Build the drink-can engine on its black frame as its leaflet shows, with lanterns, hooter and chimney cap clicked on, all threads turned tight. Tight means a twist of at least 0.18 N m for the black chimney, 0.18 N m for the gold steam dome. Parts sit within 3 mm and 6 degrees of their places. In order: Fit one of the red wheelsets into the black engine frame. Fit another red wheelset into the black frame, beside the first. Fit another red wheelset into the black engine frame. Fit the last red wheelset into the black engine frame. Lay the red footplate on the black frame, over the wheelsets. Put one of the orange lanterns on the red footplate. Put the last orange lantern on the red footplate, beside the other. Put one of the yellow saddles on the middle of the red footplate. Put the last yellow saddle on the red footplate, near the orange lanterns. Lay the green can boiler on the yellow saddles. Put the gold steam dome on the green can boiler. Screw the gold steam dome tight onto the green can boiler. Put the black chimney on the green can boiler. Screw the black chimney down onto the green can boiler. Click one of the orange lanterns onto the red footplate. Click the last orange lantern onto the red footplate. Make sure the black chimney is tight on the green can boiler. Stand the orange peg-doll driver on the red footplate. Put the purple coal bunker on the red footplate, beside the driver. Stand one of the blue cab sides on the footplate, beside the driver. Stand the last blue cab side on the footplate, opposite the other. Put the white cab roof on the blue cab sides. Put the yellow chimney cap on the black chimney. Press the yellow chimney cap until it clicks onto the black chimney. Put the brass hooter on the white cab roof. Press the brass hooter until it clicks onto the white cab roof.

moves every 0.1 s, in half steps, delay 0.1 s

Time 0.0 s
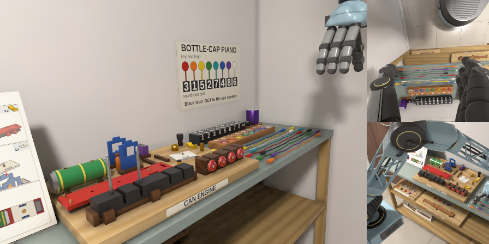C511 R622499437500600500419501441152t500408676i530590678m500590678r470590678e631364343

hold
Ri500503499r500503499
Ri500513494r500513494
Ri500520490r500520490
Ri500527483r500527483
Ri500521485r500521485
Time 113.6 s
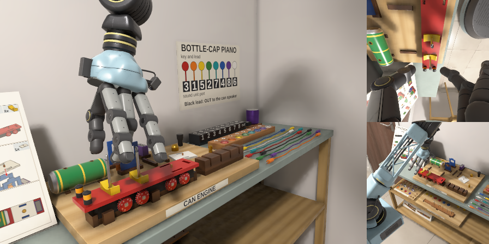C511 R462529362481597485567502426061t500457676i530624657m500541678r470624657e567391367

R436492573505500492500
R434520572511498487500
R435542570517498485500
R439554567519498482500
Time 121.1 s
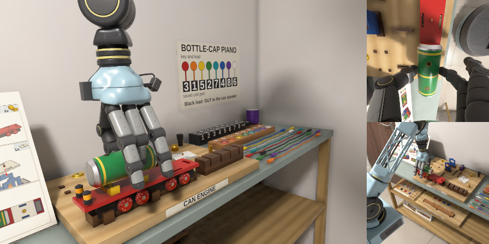C511 R469539365498600503569503427047t500465675i530595677m500535678r470595677e552388357

hold
hold
hold
Rt500516496m500473492
Rt500505499m500491498
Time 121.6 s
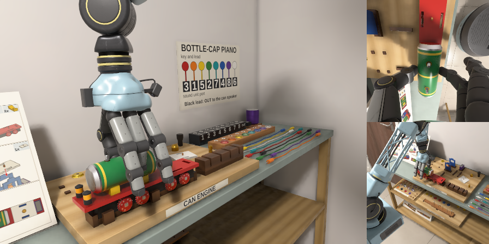C511 R469541365498600503569503427047t500465675i530595677m500535678r470595677e551389357

Rt500499500m500500501
Rm500501500
Rt500499500
Rm500500499
Rt500497500m500502500
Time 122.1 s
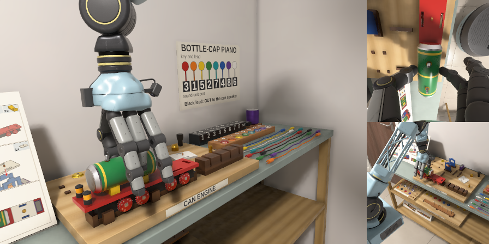C511 R469541365498600503569503427051t500463676i530595677m500537678r470595677e551389357

Rt500494500i500510495m500505500r500510495
Rt500493500i500517491m500505500r500517491
Rt500496500i500518489m500502500r500523486
R500496500i500515490
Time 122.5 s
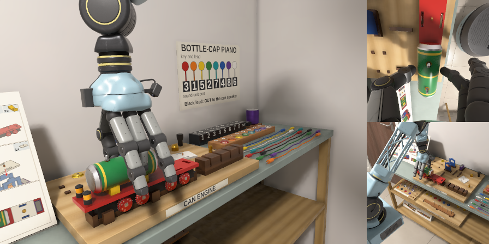C511 R469541365498600503569503427061t500458676i530607671m500542678r470607670e551389357

R500478500i500512491r500511492
R500458500i500510492r500506494
R502448498i500507494r500505496
R500450500r500505496
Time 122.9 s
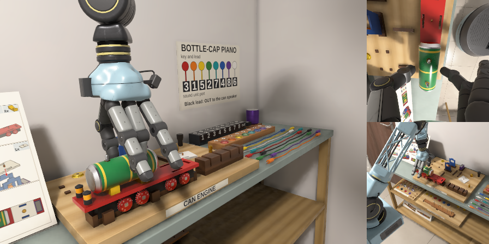C511 R469535364498600503569503427061t500457676i530622660m500541678r470619662e553387356

R500470500500502500500
hold
R500500500
Rr500501499
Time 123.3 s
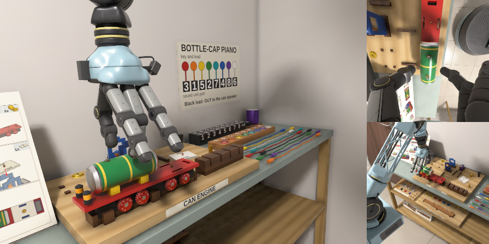C511 R469530364498600503568504427061t500457676i530625657m500541678r470624658e556383354

R502496500500504500500t500501500m500499500
R500478498500522500500t500505500m500495500
R500462498498544500500t500508500m500492500
R500466500498560502500t500511500m500489500
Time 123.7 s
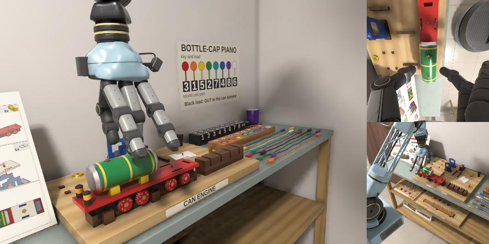C511 R469527364498600503559503420056t500459676i530625657m500539678r470625657e556382353

R502482502498568502500t500502500m500496500
R500494500498570500500t500511498i500497502m500483496r500496503
R500498500498568500500t500502500i500500499m500499500r500499500
R500500502498568500500t500504501i500501499m500498501r500501499
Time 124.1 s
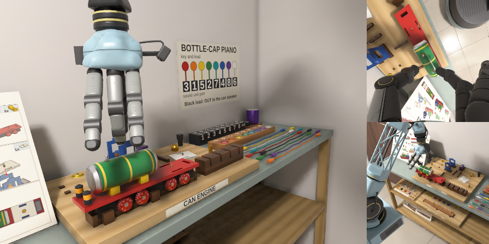C511 R469523364498600502513503401034t500468675i530622659m500525676r470622659e555377346

R502502504498568500500t500507499i500500501m500490498r500500501
R503504508500568500500t500500501i500501499m500500501r500502499
R503506514500568500500t500500501
R504506520498568500500t500498501i500502498
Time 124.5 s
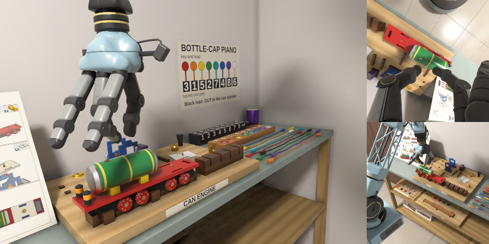C511 R470524366498600502462502407028t500472676i530622659m500523677r470624657e551375341

R506506524498568502500i500503497
R508508527500568502500i500503497
R508510527500568500500i500505496
R507510534498568500500i500503497
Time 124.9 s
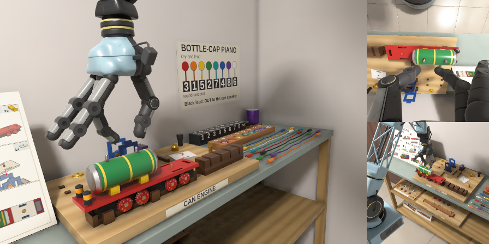C511 R471525371498600502421500438033t500470676i530620661m500527678r470625657e548375338

R507510538498568500500
R511510539500568500500i500505496
R511510539500568500500i500503497
R510510543500568500500
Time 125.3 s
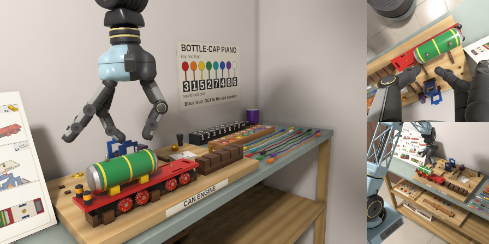C511 R473527379499600502401499485033t500470676i530621660m500527678r470625657e544377336

R510512545500568500500i500505496
R512514545500568500500i500505496
R512514547500568502500
R512512549500568502500
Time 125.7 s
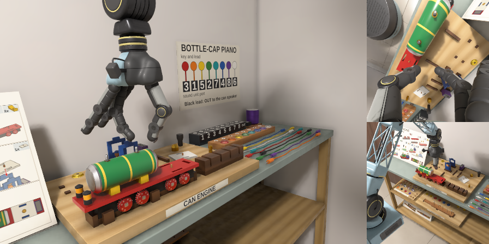C511 R475530388499600501407499536033t500470676i530623659m500527678r470625657e540380337

R512512553500568500500
R512514553500568500500
R510514553500568500500
R513514555500568500500
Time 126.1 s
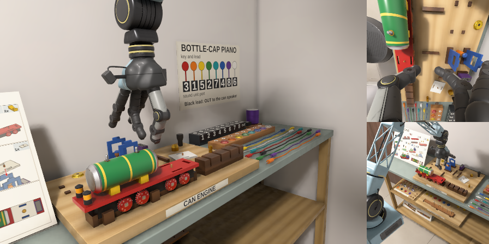C511 R477533400499600501437499578033t500470676i530624657m500527678r470625657e536384338

R513516557500568500500
R515516559500568500500
R515516557500568502500
R515516557500568502500
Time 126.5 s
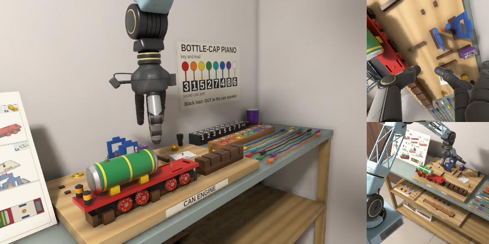C511 R480536412500600501484499599033t500470676i530624657m500527678r470625657e531391341

R513514561500568500500
R513516563500568500500
R513518563502570500500
R515518563502570500500
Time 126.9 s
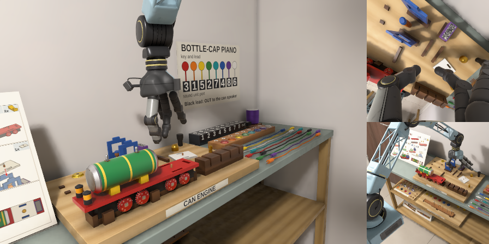C511 R483539425499600500535500594033t500470676i530624657m500527678r470625657e527399345

R515518563500568500500
R515518565500568500500
R516518567500568500500
R516518567500568500500
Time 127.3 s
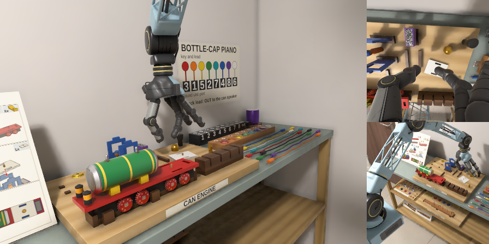C511 R486543439500600500577500563033t500470676i530624657m500527678r470625657e524409350

R516520569502568500500
R515522565502564500500
R515522557500554500500
R509514533500532500500
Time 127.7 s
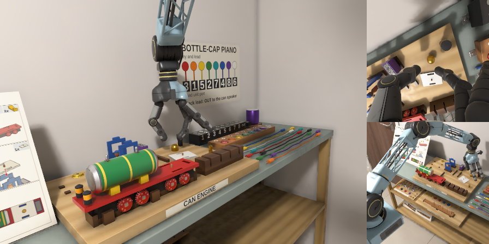C511 R489547453500600500598500519033t500470676i530624657m500527678r470625657e522422357

R503504512
hold
R500500500502500502500
R502502500
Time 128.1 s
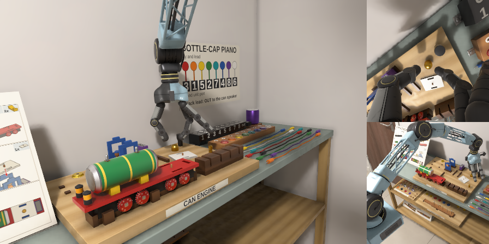C511 R489548456500600500599500510033t500470676i530624657m500527678r470625657e523427359

hold
hold
R500514498
R500528496
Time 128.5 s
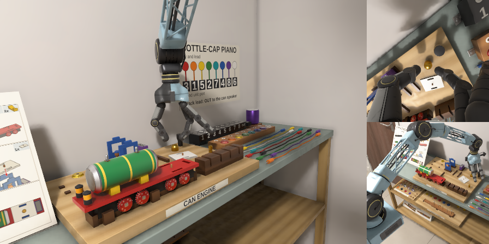C511 R489549456499600501600501510033t500470676i530624657m500527678r470625657e523426359

R500532498502500498500
R500526500
R500518500
R500514500
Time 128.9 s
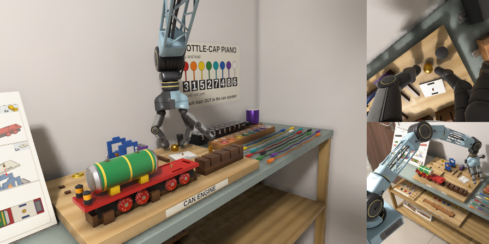C511 R489555455500600501599499510033t500470676i530624657m500527678r470625657e522429360

R500508500
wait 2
Rt500503500m500498500
Rt500506500m500494500
hold
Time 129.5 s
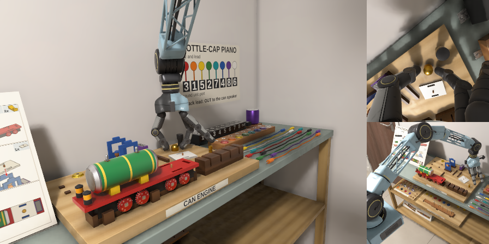C511 R489556455500600501599500510033t500471676i530624657m500527678r470625657e522431360

Rt500506500m500494500
Rt500503500m500499500
Rt500510496i500498501m500484494r500498502
Rt500520491i500495504m500469485r500494505
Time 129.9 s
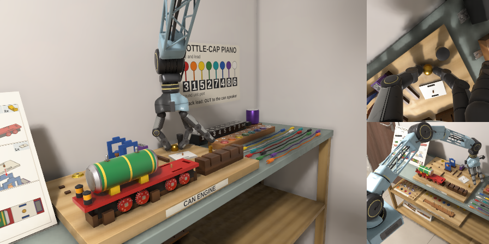C511 R489556455500600501599500510023t500476676i530624657m500522679r470625657e522431360

Rt500525489i500493506m500463481r500491508
R500496500500498500500t500523489i500492506m500465482r500492507
R500476498500496500500t500525489i500492506m500463481r500492506
R499456492500488500500i500492506r500492506
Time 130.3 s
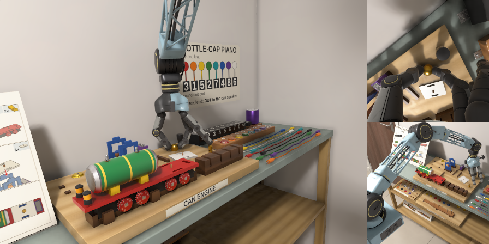C511 R489556455500600501599500511018t500478675i530616664m500520677r470616664e522430360

R496444480500466500500t500525488i500492505m500462480r500494504
R493446468498446500500i500492505m500462481e506446477
R493456464498436500500i500492505
R493466462500432498500i500492505
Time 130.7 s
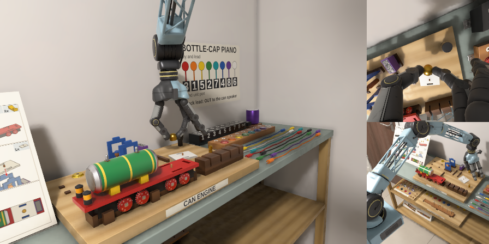C511 R488545451500600501592500539018t500478675i530606670m500520677r470605672e523421356

R493472462500432498500i500492504
R493474460498432498500
R493478462498432500500
R493480462498434500500i500497501r500504497
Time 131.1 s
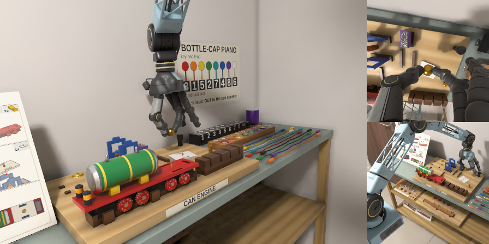C511 R487539442501600501561499579018t500478675i530597675m500520677r470604673e526411353

R495482462498434498500
R493482462498432498500
R493484462498434500500
R495484462498434500500
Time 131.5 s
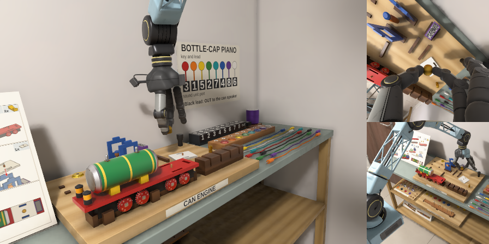C511 R485536434501600501515499599018t500478675i530595676m500519677r470602674e530403350

R493484462498432500500
R493486462498432500500
R493486462498434500500
R495488462498434500500
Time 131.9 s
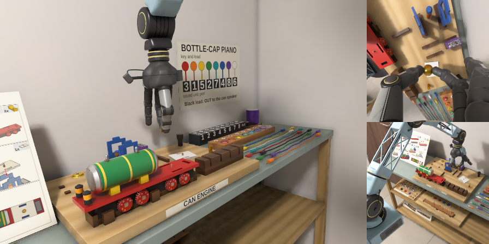C511 R484533426501600500465500594018t500478675i530595676m500519677r470602674e534396349

R493488462498434500500
R493488462498434498500
R495488462498432498500
R493488462498432500500
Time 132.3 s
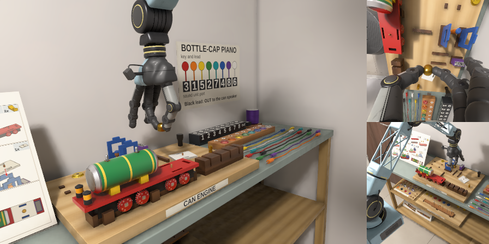C511 R483531418502600500424501565018t500478675i530595676m500519677r470602674e539391348

R495490462496434500500
R495490462498434500500
R493492460498434500500
R493490462498434500500
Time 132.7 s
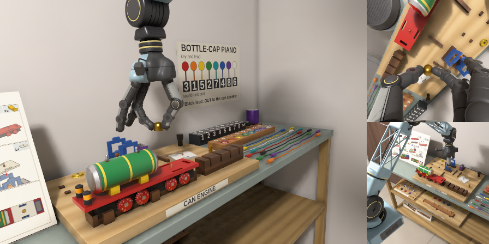C511 R482529410502600500402502520018t500478675i530595676m500519677r470602674e544386348

R493490464498432500500
R493490464496432500500
R493492462496434500500
R493492462498434502500
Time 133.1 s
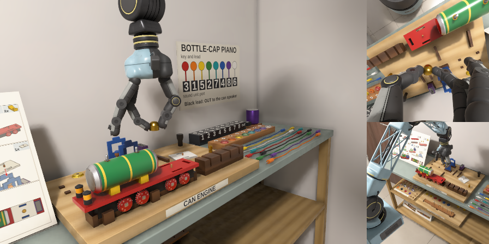C511 R480527402502600499405502469018t500478675i530595676m500519677r470602674e548384349

R495492462498434502500
R495492462498432500500
R493492464498432500500
R493494462498434500500e512492501
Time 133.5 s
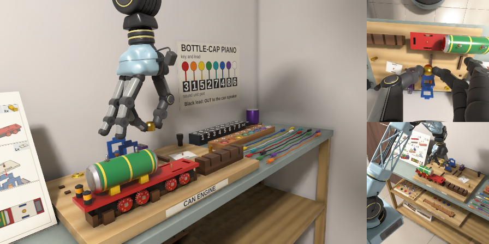C511 R479525394502600499432501427018t500478675i530595676m500519677r470602674e553381350

R495492462498434500500e512494501
R495494460496434500500e514496505
R493494462496434502500
R493494464496432502500
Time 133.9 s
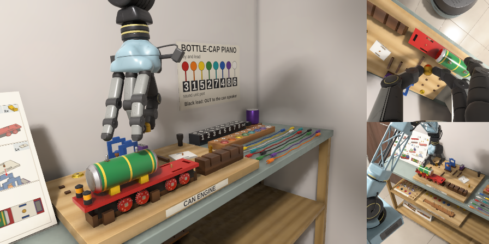C511 R477524385503600499476499403018t500478675i530595676m500519677r470602674e555380350

R493496462498432500500
R493496462498434500500
R493496460496434502500
R495496462496434502500
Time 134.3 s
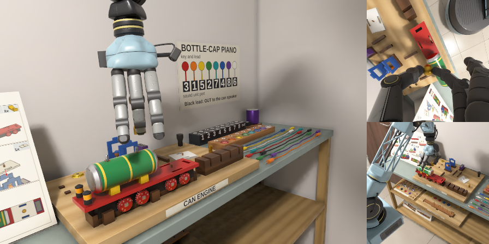C511 R476523377503600499526498403018t500478675i530595676m500519677r470602674e558380352

R495500464498434502500
R493502464498438502500
R496502476498460500500
hold
